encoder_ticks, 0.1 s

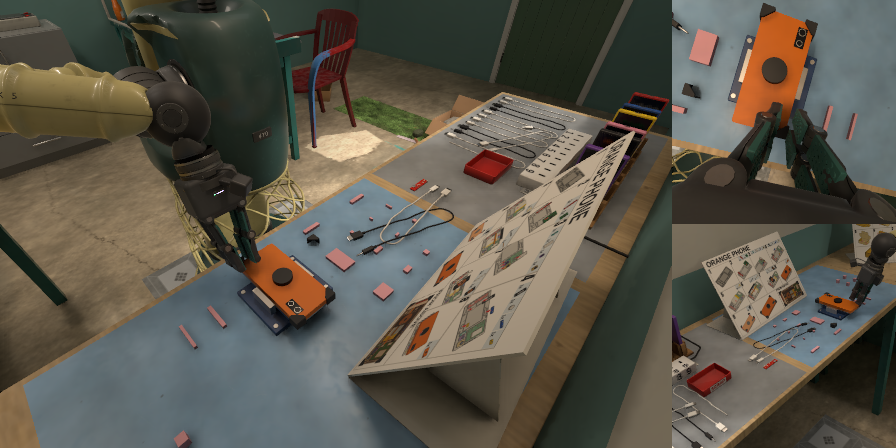R joints 154 64 36 137 -87 -68 64, 559 -297 70, 34 0 -94, 0 -100 0, 17. Torso joints 418. Base. Camera 947 -449 480, -53 52 -67, 70 71 -1
3801,2777,2454,3609,1055,1270,2773,17,418,0,0,2048

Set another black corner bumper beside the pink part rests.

3809,2777,2457,3606,1066,1264,2767,9,418,0,0,2048
